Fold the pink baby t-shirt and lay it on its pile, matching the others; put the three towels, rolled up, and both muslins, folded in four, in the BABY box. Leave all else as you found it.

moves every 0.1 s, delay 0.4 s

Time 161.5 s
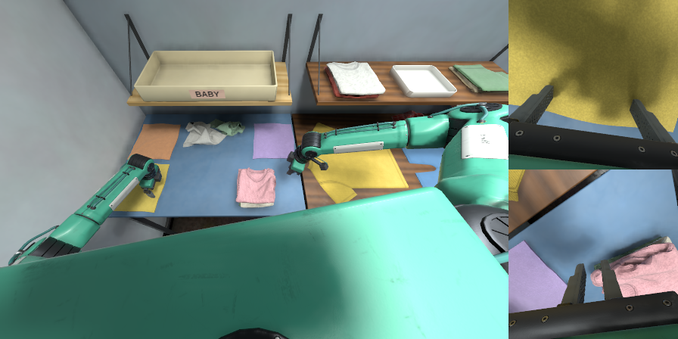C560 R541672350482598509465502406022e629574320 L375701342480598500500500600110e369622253

L523501500500500498500
L524501500501500498500
L524501500501500497500
L525501500500500497500
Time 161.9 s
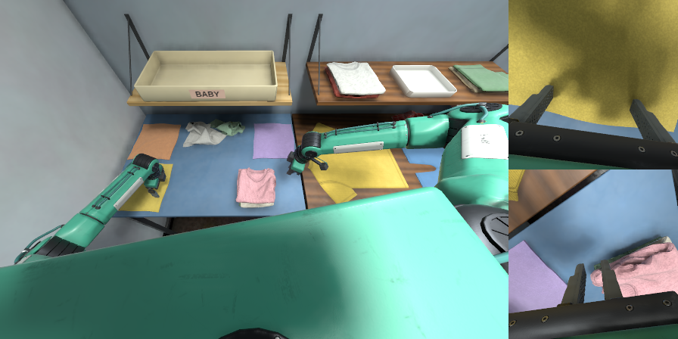C560 R541672350482598509465502406022e629574320 L381701342480598500500500600110e371623254

L527501500500500497500
L529501500501500497500
L531501501501500496500
L532502501500500496500
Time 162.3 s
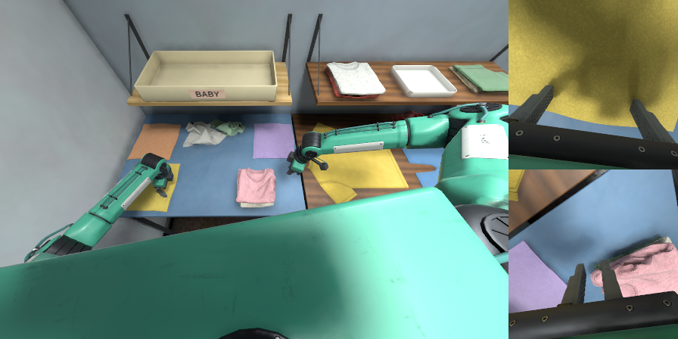C560 R541672350482598509465502406022e629574320 L391701342484599500500500600110e373625255

L534502501500500496500
L535501500501500495500
L536502500501500495500e518511504
L535502501500500495500
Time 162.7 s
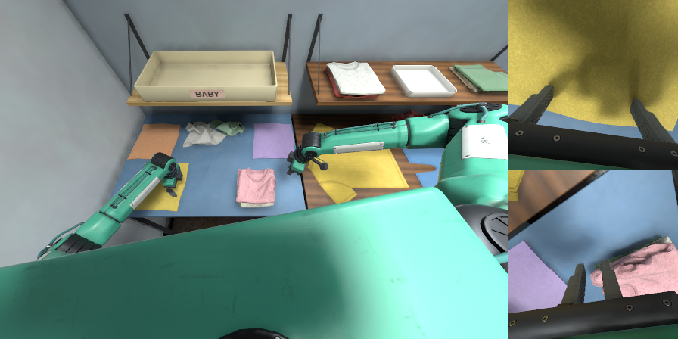C560 R541672350482598509465502406022e629574320 L403701343488599500501500600110e377628257

L534502501500500495500
L533502500501500495500
L532502500501500496500
L531502500500500496500
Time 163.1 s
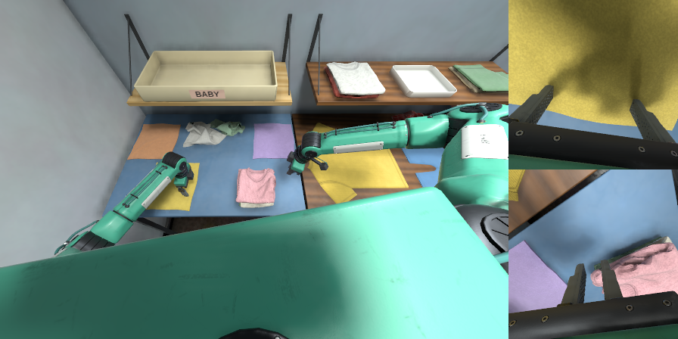C560 R541672350482598509465502406022e629574320 L418701344495600500501500600110e384632259

L530502500500500496500
L530502500501500495500
L529501499501499495500
L529501499500499496500
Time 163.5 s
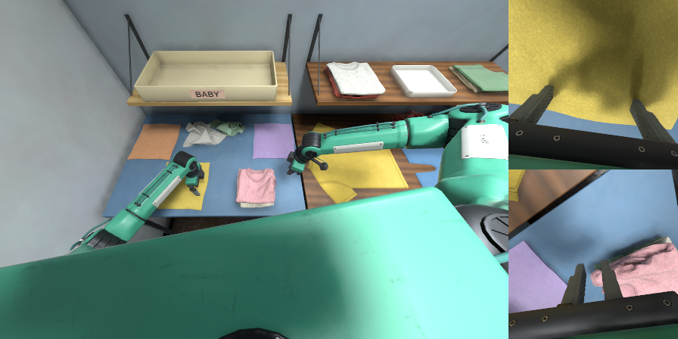C560 R541672350482598509465502406022e629574320 L432701345501600500501500600110e390635261

L528502500500500496500
L528501500500500496500
L527501500501500496500
L526501500501500496500
